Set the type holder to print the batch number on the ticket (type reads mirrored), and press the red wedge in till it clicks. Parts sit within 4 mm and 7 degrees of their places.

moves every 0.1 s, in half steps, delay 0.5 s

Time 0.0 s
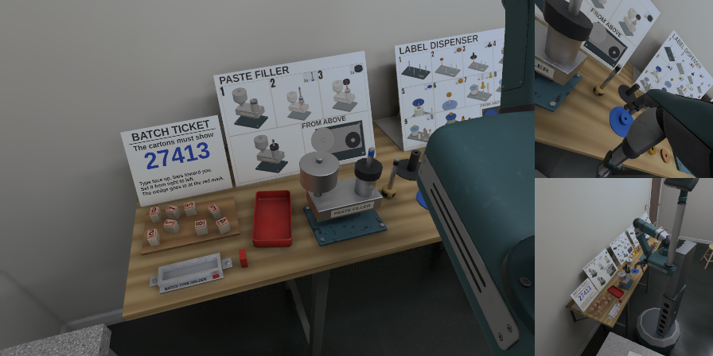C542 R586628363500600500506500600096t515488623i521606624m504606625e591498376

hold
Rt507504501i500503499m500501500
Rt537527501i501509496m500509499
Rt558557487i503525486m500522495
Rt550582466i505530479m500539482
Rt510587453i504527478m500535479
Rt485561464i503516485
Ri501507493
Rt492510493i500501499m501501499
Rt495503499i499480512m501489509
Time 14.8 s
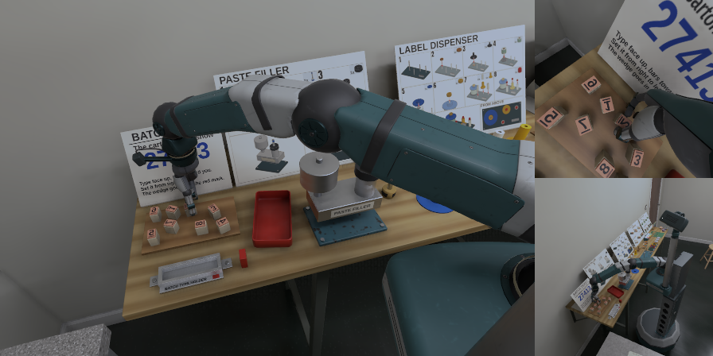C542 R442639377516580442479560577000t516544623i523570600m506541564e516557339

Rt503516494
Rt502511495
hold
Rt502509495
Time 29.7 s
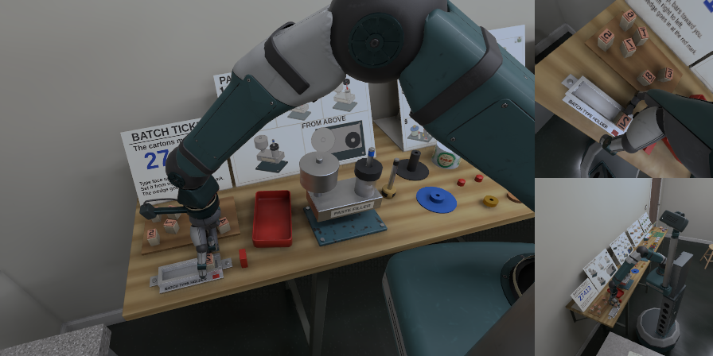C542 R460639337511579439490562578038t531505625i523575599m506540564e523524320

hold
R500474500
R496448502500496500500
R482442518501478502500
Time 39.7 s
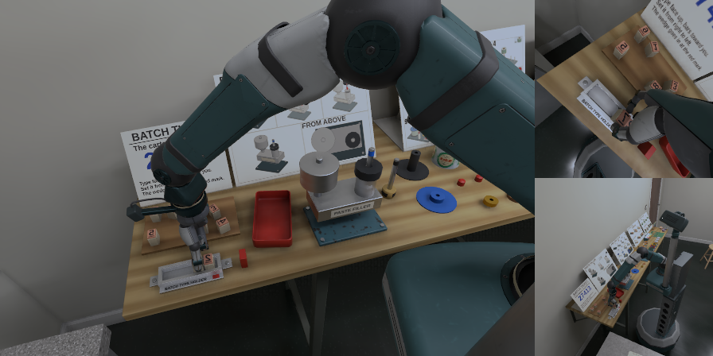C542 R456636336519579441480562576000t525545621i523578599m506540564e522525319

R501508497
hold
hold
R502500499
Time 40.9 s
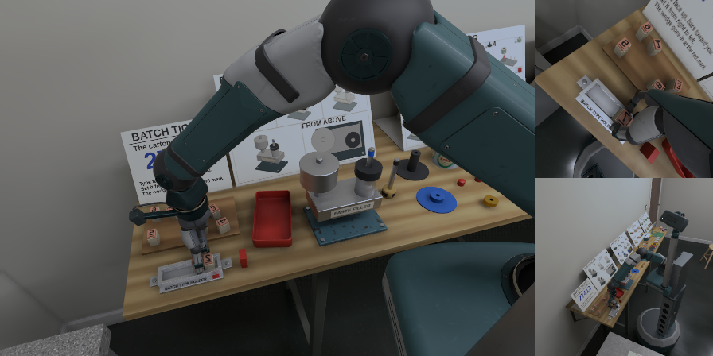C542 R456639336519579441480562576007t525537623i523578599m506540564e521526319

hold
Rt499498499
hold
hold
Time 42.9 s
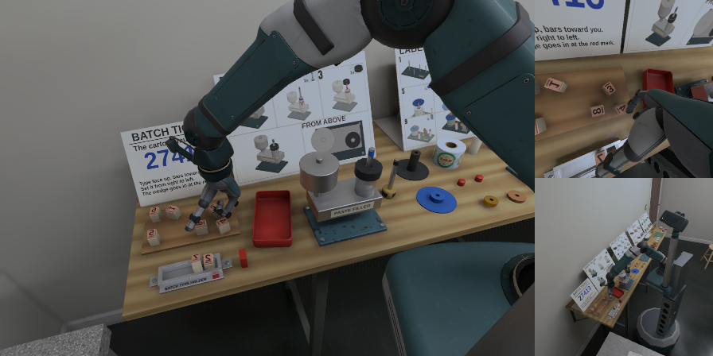C542 R460629359454580462562560551057t516488623i523579599m506540564e531518325

hold
R500500500
hold
hold
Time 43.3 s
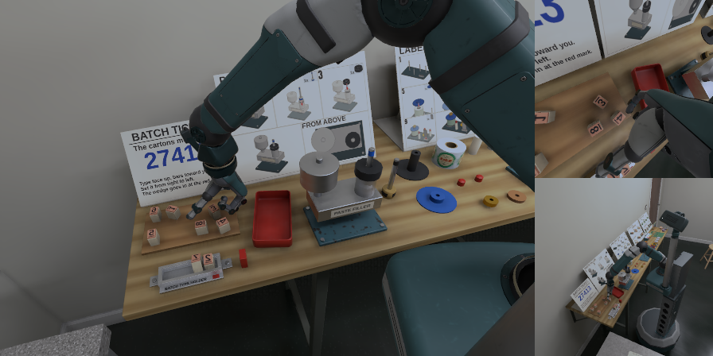C542 R461629362448580469569560540057t516488623i523579599m506540564e531518326

hold
R500518500
R500536500
R500540500
R500528500
R501522497
R501518497
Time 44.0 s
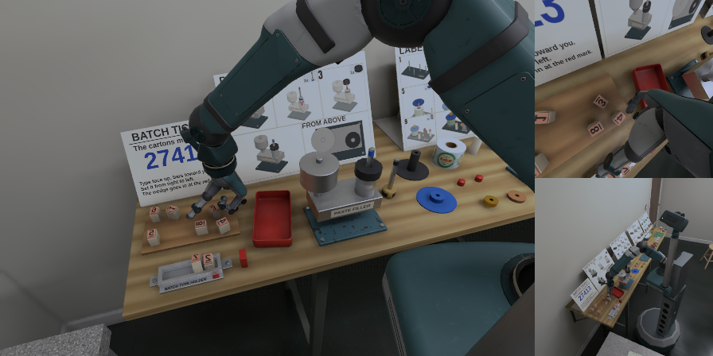C542 R461630362448580469569560540057t516488623i523579599m506540564e531519326

R499512498
hold
hold
hold
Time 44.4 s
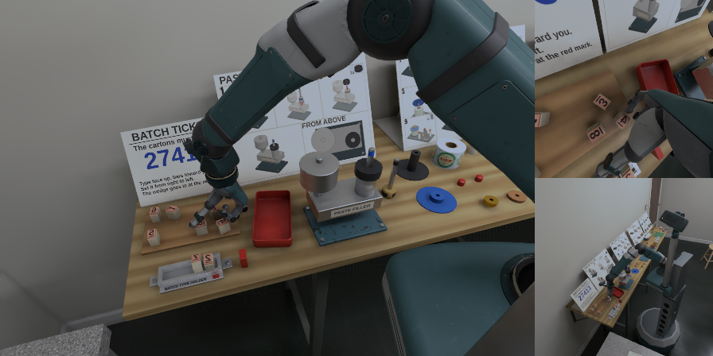C542 R460637362448580469569560540057t516488623i523579599m506540564e528522328

Rt499520502
Rt499532503
Rt499543502
Rt502541498
Rt503530497
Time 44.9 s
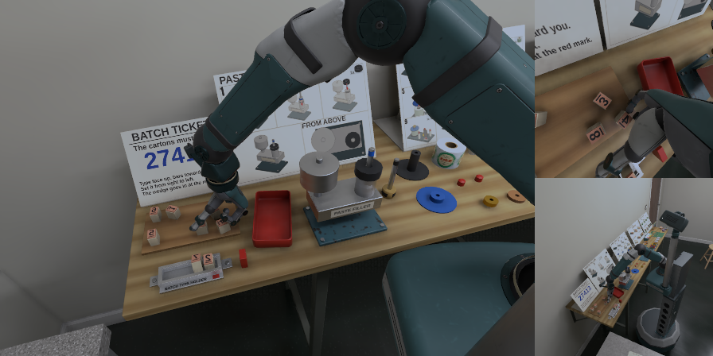C542 R460639362448580469569560540056t516488623i523579599m506540564e528523328

hold
Rt500505499
Rt500503499
Rt500504498
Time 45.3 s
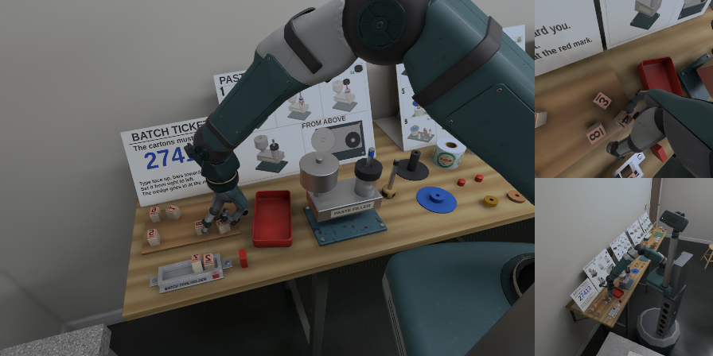C542 R460639362448580469569560540014t514530626i523579599m506540564e528523328

Rt501506497
Rt500502498
Rt501499499i500499500
hold
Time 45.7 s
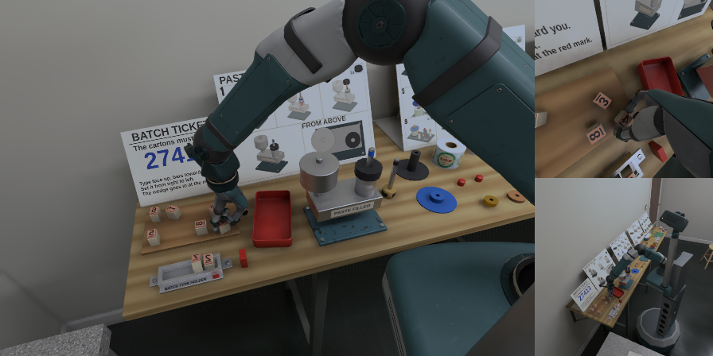C542 R460639362448580469569560540000t516544624i523579599m506541564e528523328

Rt501500498
Rt502503497
Rt502507496
hold
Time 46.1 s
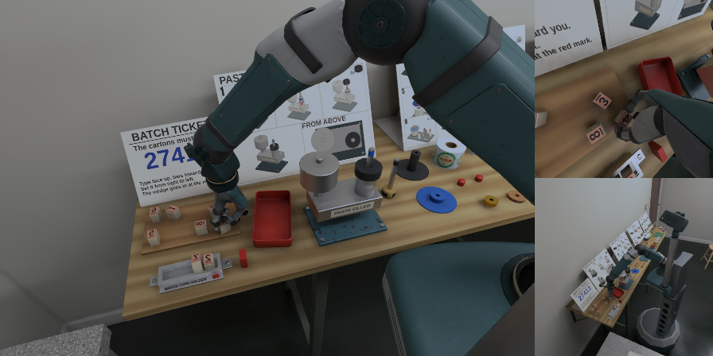C542 R460639362448580469569560540000t517545622i523579599m506540564e528523328

hold
R501472502t501515493
R499444498501496502500t503518492
R492438480501476502500t503520490
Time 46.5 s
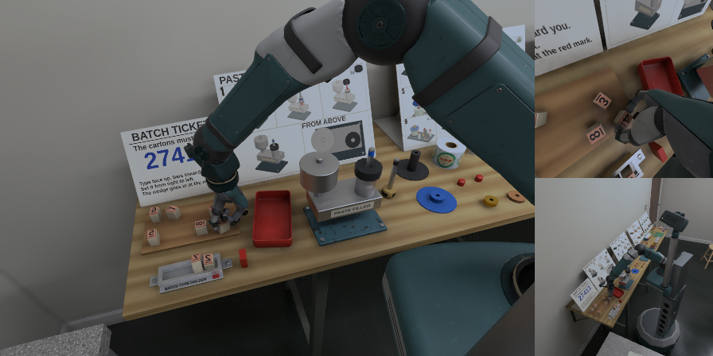C542 R460639362448580469569560540000t518546620i524579599m506540564e528523328

R481454460500450500500t503519490
R470478448499430498500
R465494442500420500500t503516491
R465502437500418500500
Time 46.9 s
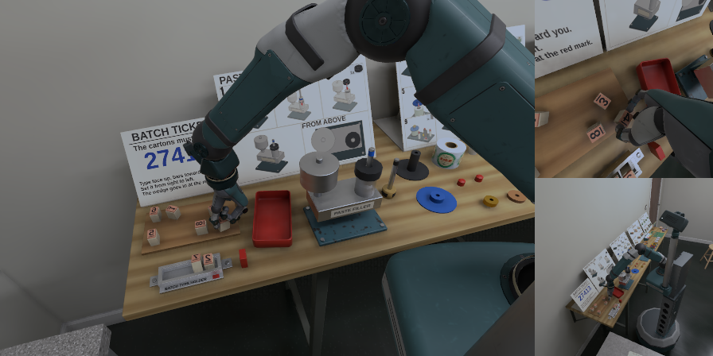C542 R460633362448580469568560541000t517549619i524582599m506540564e530520327

R466502434500416500500
R466502434501418502500
R468504440501424502500
R477512456500444500500
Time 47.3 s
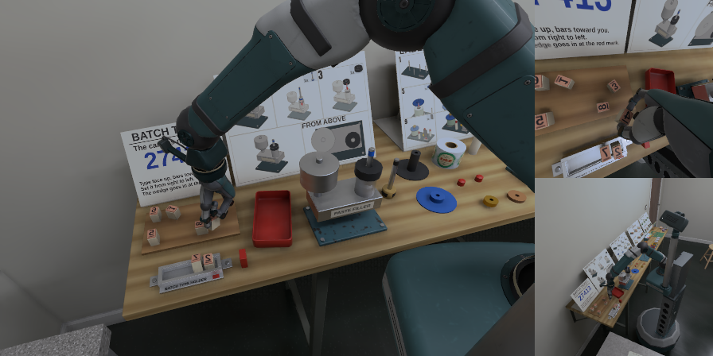C542 R455628351467580450544560566000t516552619i524584599m506541564e529519323

R486518473500464500500
R493516488
hold
R502500499500500500500
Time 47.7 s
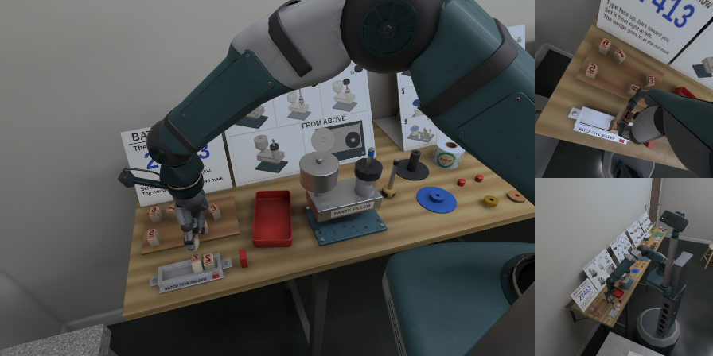C542 R450628338499580440501560580000t516552619i524584599m506541564e524522318

hold
hold
hold
R500498500
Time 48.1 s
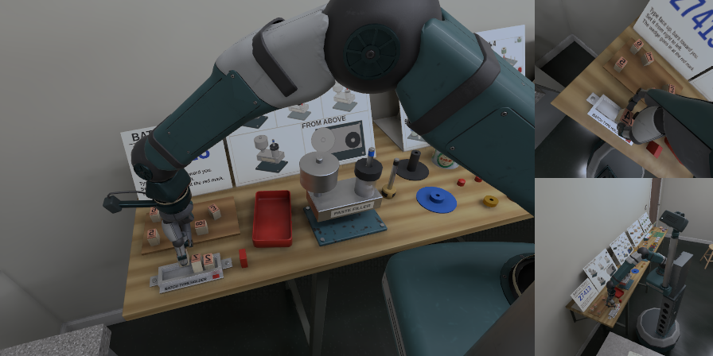C542 R448631334509580441488560579000t516552619i524584599m506541564e521525317

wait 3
R502502499501502502500
R503504494502506504500
R504506491501510506500
R504506491501510506500
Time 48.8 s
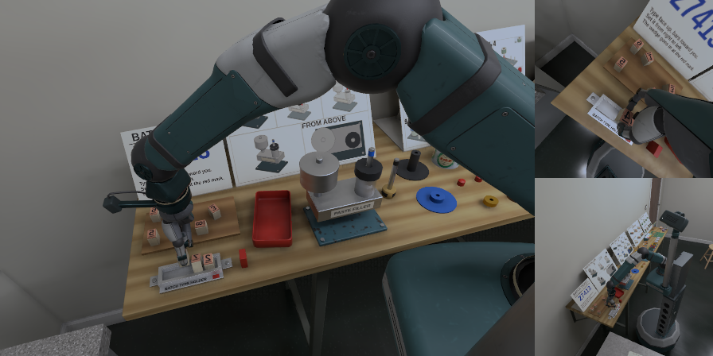C542 R448631334509580441488560579000t516552619i524584599m506541564e521525317

R504508495
R504510500
R505510502
R505510502500500500500
R503508501
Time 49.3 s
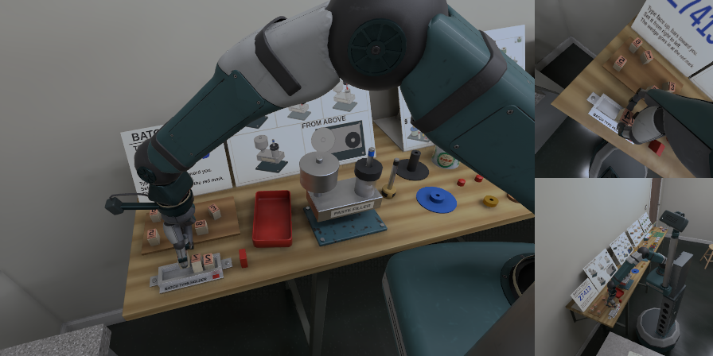C542 R448632333504581441490559580000t516552619i524584599m506541564e522523316

R502508499
R500508500
R500506500
R501504502
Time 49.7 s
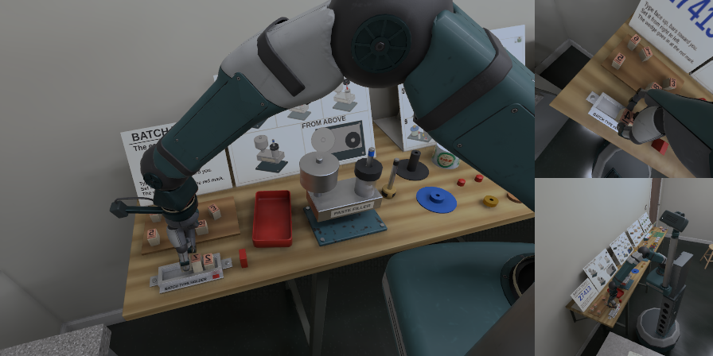C542 R449634332502581441491559580000t516552619i524584599m506541564e522523316

R500504504
R502506504
R500506500
R501508497
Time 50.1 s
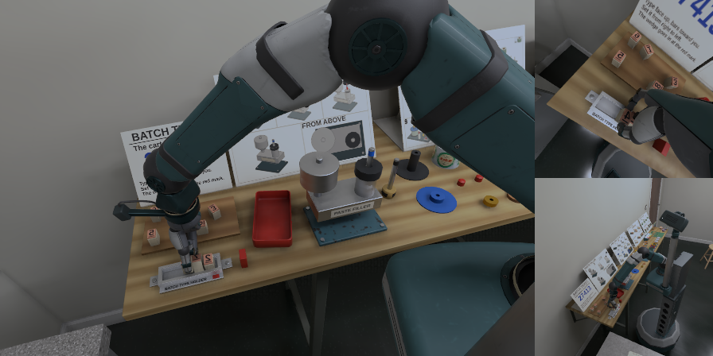C542 R449636332502581441491559580000t516552619i524584599m506541564e522524316

R499508498
R502508499
R500500500
hold
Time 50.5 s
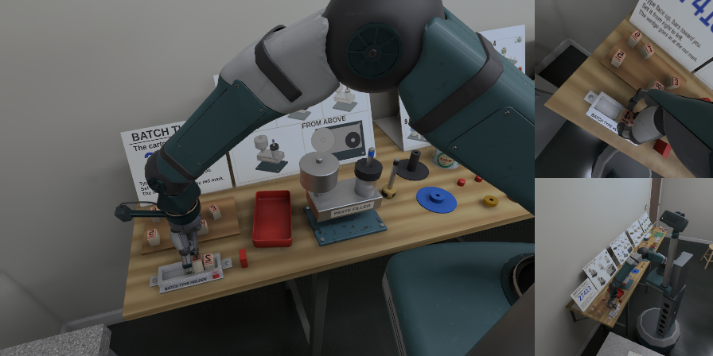C542 R449637333502581441491559580000t516552619i524584600m506541564e521525317

hold
hold
hold
hold
